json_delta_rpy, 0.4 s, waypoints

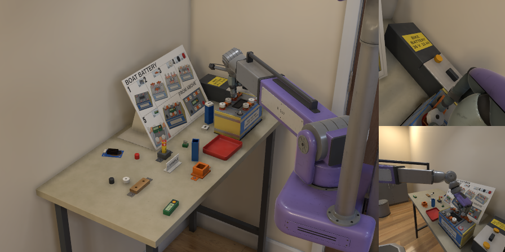R 558 -533 135, 0 0 -100, 12 -99 0, 2, tips 15 30 122, 15 64 122, 7 32 72, -8 29 65, -17 31 57. Base. Camera -220 1504 1245, 37 -78 -50, -90 -44 0

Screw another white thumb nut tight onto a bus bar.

{"arm": {"position": {"x": 1.0, "y": 1.1, "z": 0.1}, "rotation": {"roll": -0.4, "pitch": 0.2, "yaw": -52.1}, "grip": 0.00, "thumb": {"thumb_x": 2.1, "thumb_y": 14.6, "thumb_z": -5.0}, "index": {"index_x": 1.5, "index_y": -12.2, "index_z": -3.0}, "middle": {"middle_x": 0.0, "middle_y": 0.6, "middle_z": -1.1}, "ring": {"ring_x": -0.1, "ring_y": 0.1, "ring_z": -1.2}, "little": {"little_x": 0.7, "little_y": 0.2, "little_z": 1.0}}}
